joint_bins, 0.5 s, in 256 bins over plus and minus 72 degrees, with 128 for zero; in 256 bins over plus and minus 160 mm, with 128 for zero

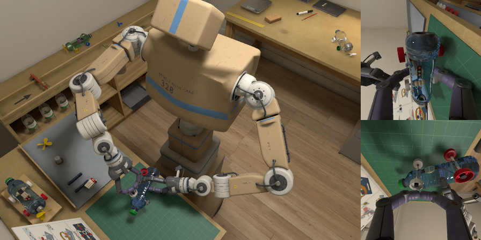R joints 84 5 -79 67 -68 1 -23, 460 31 107, 6 50 -87, -99 13 0, 0, tips 0 -9 130, 0 5 131. L joints 47 44 -90 104 5 0 49, 406 40 55, 42 -87 -28, -9 27 -96, 45, tips 0 33 146, 0 -28 146. Torso joints 537. Base. Camera 710 410 1087, -50 -34 -79, -56 83 0

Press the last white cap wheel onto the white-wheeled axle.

125 127 125 122 132 129 123 0 128 128 128 128 128 128 128 128 128 128 128 128 128 61 128 128 128 128 128 128 128 128 128 128
